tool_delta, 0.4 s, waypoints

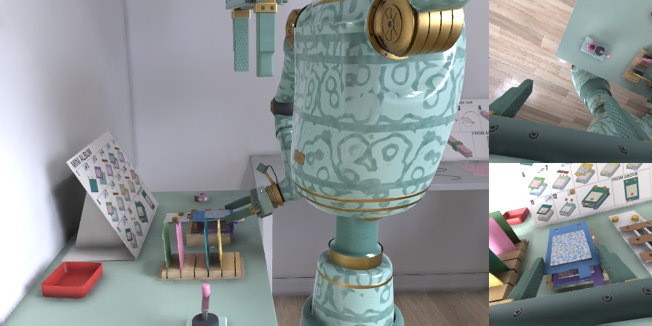R -47 464 1245, -93 36 -3, -4 0 100, 79. L 10 29 638, 0 100 0, -24 0 97, 110. Base. Camera 1321, 0 25 97, 100 1 0

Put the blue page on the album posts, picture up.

R490500506500500500495 L500500500 B500500500
